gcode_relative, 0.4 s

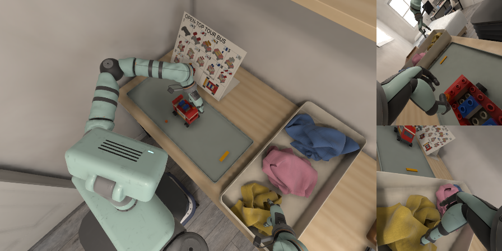R 392 -363 134, 0 0 -100, 88 48 0, 53, tips 13 -5 105, 13 84 105, 5 36 62. L 519 148 125, 0 0 -100, 2 100 0, 14, tips 14 -21 89, 14 -59 92, 5 -36 62. Base. Camera 227 -146 897, 24 31 -92, 72 -69 -4

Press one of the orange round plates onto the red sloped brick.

T1 G91 G1 X0.0 Y-0.3 Z-0.1 A0.0 B0.0 C0.0 S52.7
T2 G91 G1 X0.2 Y-0.4 Z4.9 A0.0 B0.0 C0.0 S17.4
T2 M100 (thumb) -0.8 1.2 1.1
